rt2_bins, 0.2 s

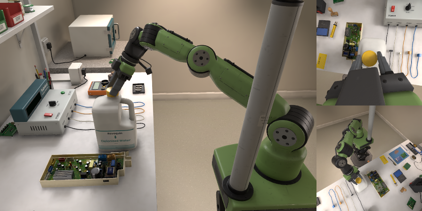R 313 551 273, -15 52 -84, 96 27 0, 47. Camera -513 407 727, 84 -3 -54, -4 -100 0

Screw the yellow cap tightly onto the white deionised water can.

0 128 129 127 130 128 99 155
